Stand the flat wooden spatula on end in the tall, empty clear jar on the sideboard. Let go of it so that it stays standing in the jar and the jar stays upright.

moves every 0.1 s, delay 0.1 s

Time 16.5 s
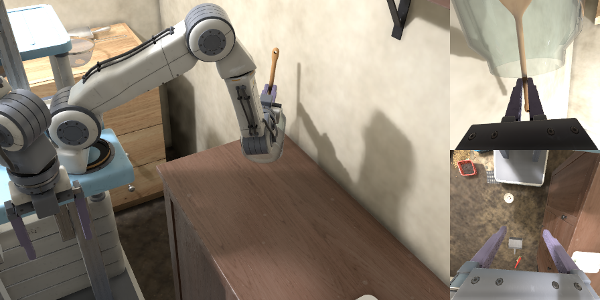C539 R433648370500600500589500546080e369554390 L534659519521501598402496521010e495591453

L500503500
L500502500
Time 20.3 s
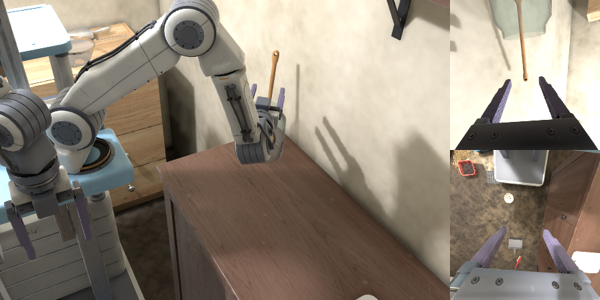C539 R433648370500600500589500546080e369554390 L530646497521500598402496521060e487579437

done
